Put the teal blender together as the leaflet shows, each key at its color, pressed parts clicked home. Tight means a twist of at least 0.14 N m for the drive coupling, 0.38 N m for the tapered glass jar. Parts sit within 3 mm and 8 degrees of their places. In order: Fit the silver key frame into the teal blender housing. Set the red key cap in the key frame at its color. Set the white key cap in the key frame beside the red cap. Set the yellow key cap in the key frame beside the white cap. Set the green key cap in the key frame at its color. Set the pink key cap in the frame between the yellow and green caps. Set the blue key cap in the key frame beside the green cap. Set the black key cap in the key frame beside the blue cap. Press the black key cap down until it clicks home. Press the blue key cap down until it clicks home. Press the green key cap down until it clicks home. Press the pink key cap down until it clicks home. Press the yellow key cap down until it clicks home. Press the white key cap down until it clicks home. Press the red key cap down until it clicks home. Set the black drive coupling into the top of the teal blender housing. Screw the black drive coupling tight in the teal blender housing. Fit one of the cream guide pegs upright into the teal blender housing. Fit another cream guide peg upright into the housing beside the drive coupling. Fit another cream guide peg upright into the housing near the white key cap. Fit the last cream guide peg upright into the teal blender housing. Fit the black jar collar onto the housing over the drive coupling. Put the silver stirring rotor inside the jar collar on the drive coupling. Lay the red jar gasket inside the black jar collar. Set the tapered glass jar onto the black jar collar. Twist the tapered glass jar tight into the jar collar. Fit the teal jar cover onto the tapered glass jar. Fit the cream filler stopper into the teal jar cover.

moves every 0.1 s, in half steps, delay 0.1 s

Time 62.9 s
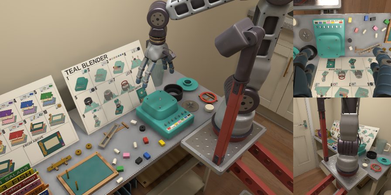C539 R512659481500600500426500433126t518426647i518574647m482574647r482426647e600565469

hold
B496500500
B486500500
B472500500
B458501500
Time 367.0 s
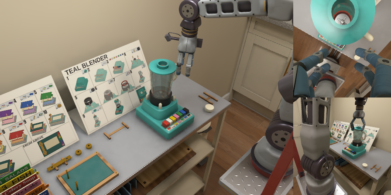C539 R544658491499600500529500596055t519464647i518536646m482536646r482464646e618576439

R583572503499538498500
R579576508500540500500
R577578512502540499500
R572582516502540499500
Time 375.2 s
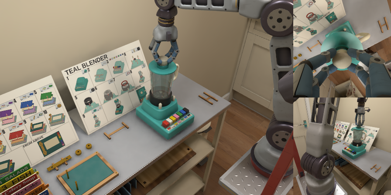C539 R520650498500600500598500521021t519481646i518518646m482519646r482482645e600581449

R500506500i501490496m501489496r501510496
Ri501489496m501489496r501512496
R500502500i501488496m501488496r501513496
Rt499509496i501487495m501487495r501514495
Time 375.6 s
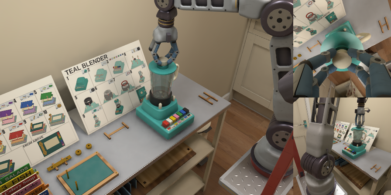C539 R520651498500600500598500521021t519482646i518519645m482519646r482481645e600581449

Ri501487495m501487495r501514495
Rt499509497i501487495m501487495r501513495
Rt499510497i501486495m501486495r501515495
R500504500t499510496i501485494m501485494r501516494
R500506500i501485494m501485494r501516494
R500506500t499510496i501486495m501486494r501515494
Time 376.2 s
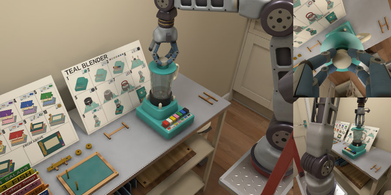C539 R520651498500600500598500521020t519482645i518518645m482518645r482481645e600581449

R500506500i501486495m501486495r501514495
R500508500i501486495m502486495r501515495
R500510500i502486495m502486495r502515495
R500512500t498512496i502483494m502483494r502517494
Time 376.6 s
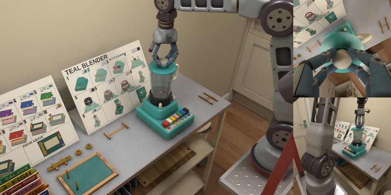C539 R520652498499600500598501521020t519482645i518518645m482518645r482481645e600581449

R500514500t498513495i502481492m502481492r502520492
R500518500t499515494i502478491m502478491r502523491
R500520500t499515494i502478491m502478491r502522491
R500520500i500477490m500477490r500523490
R499520498t499516493
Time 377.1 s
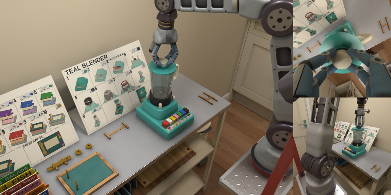C539 R520652498499600500598501521020t519482645i518518645m482518645r482482645e600581449

Rr500524490
Ri500476490m500476490
Rt499516493
hold
R500516500t499508497i500487496m500487496r500513496
R500510500t499500500i500499500m500499500r500501500
R499504498t500499500i500501500m500501500r500499500
R499502498
R499500498t500499500
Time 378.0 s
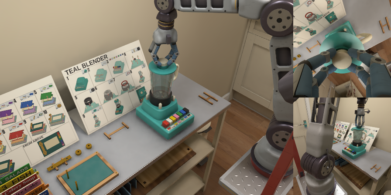C539 R520652498500600500598500521023t520481645i518520645m482520645r482480645e600581449

Ri500501500m500501500r500499500
R500498500t499495500i500504500m500505500r500495500
R500496500t499489501i500511501m500511501r500489501
R500486500t499484501i500516501m500516501r500485501
R500472500t499486501i500515501m500514501r500486501
R505454494t499489501i500512501m500512501r500488501
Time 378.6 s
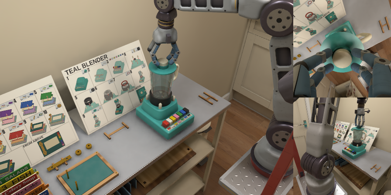C539 R520651498500600500598500521045t519469646i518530646m482530646r482470646e600581449

R514438485t500493500i500508500m500508500r500492500
R525432473i500504500m500505500r500495500
R533438463t500498500
R540446455
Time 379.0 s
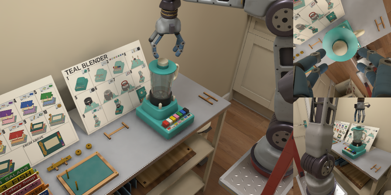C539 R523639495499600500598500521068t519458646i518542647m482542646r482458646e604580446

R541452454
R538458457
R531466464
R523474474
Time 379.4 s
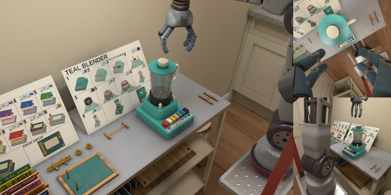C539 R532627484499600500598501521069t518457647i518542647m482542646r482458646e615576439

R516484484
R509492492
R502498496
hold
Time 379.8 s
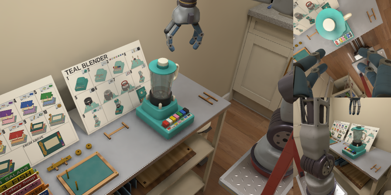C539 R535624481500600500598500521069t518457647i518542647m482542646r482458646e618576437

hold
hold
hold
hold
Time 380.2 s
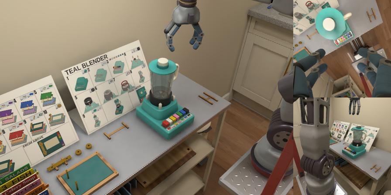C539 R535624481500600500598500521069t518457647i518542647m482542646r482458646e617576437

hold
hold
hold
hold
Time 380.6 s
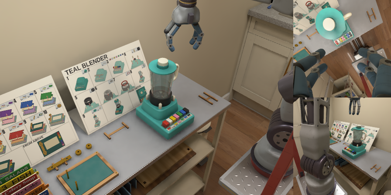C539 R535624481500600500598500521069t518457647i518542647m482542646r482458646e617576437

done
